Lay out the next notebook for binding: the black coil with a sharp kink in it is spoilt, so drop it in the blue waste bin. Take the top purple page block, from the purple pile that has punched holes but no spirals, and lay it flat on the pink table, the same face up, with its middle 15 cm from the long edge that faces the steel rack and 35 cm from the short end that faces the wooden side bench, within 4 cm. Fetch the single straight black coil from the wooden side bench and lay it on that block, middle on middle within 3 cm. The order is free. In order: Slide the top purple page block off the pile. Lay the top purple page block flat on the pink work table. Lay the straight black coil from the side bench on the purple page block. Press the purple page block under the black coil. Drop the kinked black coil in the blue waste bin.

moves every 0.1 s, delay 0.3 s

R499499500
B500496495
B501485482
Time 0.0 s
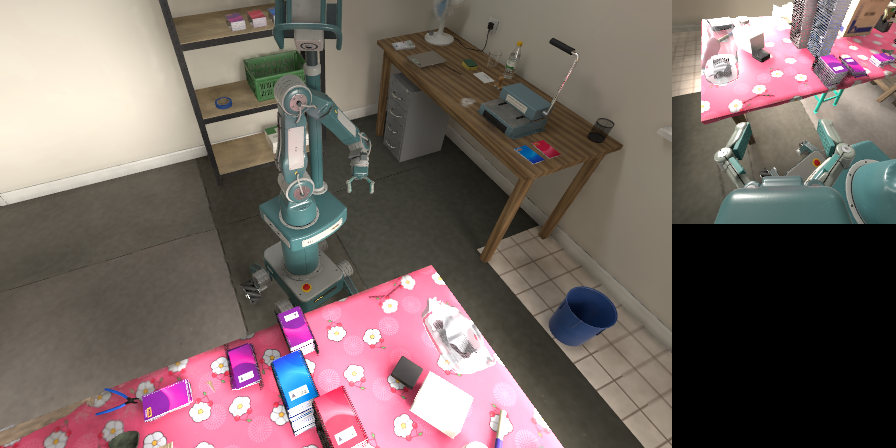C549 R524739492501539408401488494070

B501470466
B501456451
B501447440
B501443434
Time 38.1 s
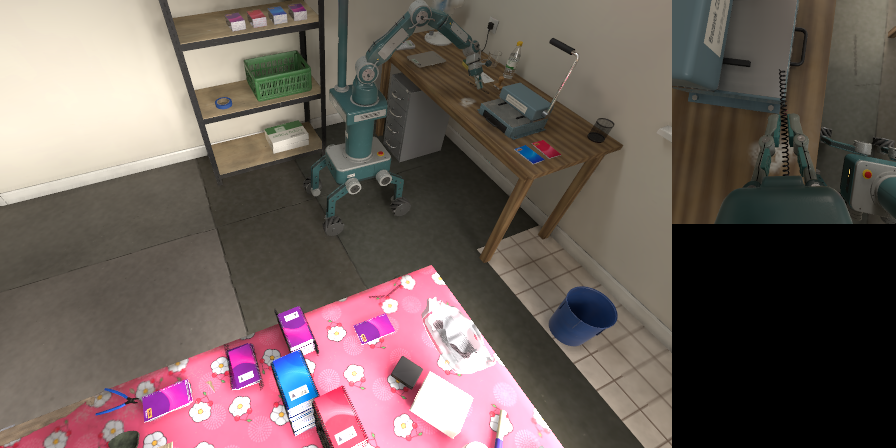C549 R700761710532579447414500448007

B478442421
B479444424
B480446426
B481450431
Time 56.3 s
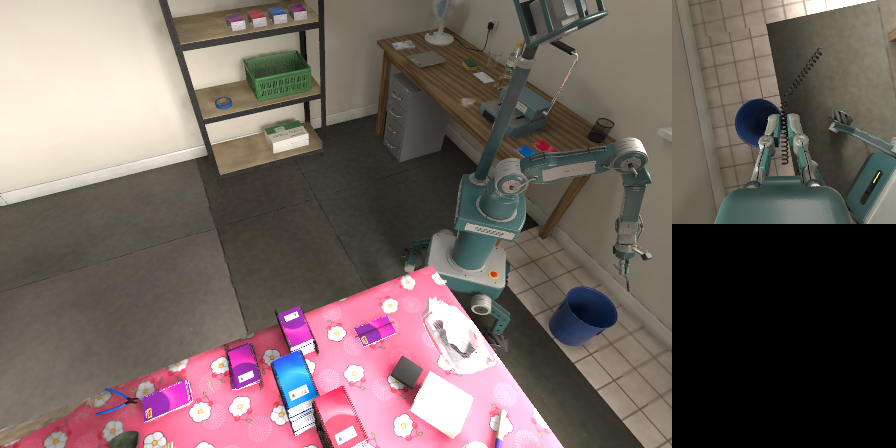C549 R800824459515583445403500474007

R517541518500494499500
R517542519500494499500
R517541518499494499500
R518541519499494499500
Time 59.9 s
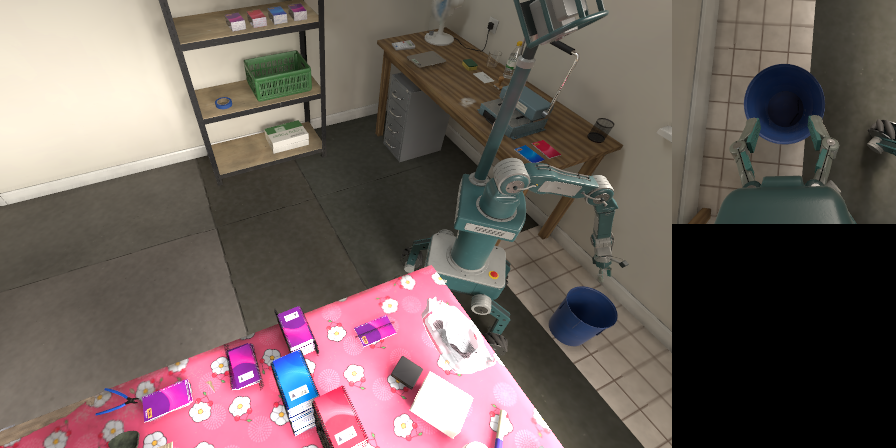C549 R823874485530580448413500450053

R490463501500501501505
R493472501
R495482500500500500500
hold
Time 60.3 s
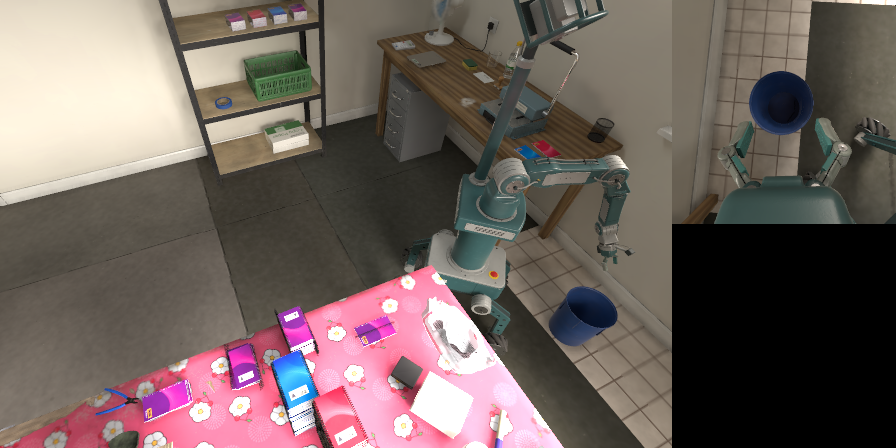C549 R818853486531580448414500450066

R499497500
hold
hold
hold
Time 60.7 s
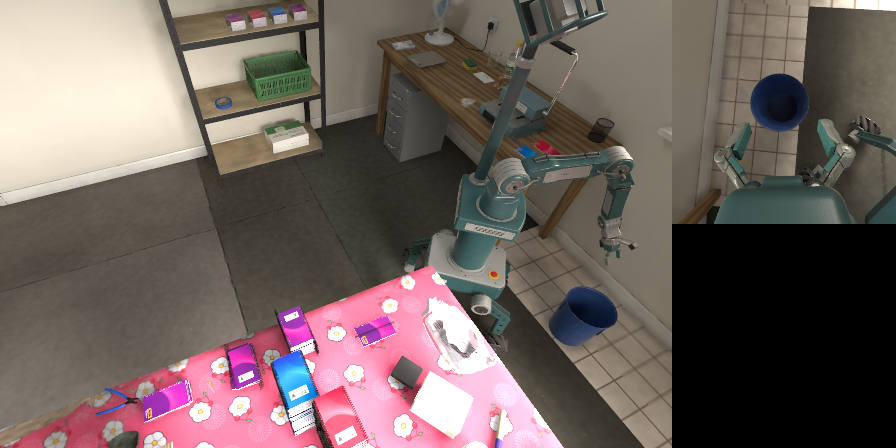C549 R816845487530580448414500450070

hold
hold
hold
hold
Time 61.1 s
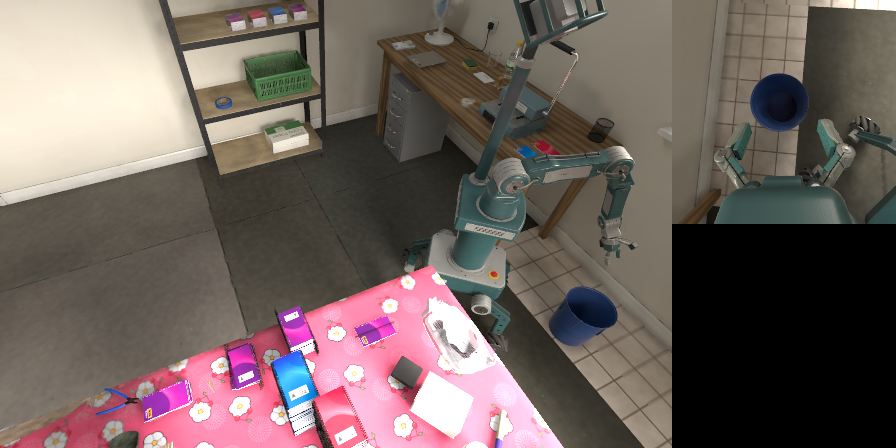C549 R816845487530580448413500450070

hold
hold
hold
hold
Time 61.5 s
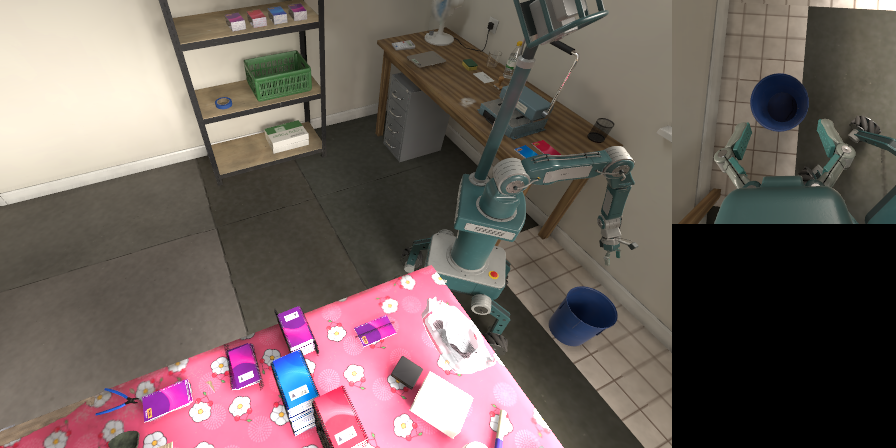C549 R816845487530580448413500450070

done
